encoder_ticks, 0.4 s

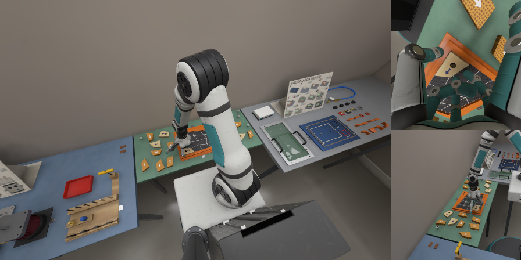R joints -18 31 130 6 23 30, 402 121 59, -9 1 -100, 95 -30 -9, 50, tips 0 -49 146, 111 -36 130, 14 20 147, -15 20 147, 20 7 93. Torso joints 753. Base. Camera 10 166 867, 53 -17 -83, -30 -95 0
1845,2405,3528,2112,2314,2392,50,0,-49,146,111,-36,130,14,20,147,-15,20,147,20,7,93,753,0,0,2048

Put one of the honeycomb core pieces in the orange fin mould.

1688,2401,3521,2106,2293,2899,49,0,-49,146,111,-37,129,15,20,147,-15,20,147,20,7,93,753,0,0,2048
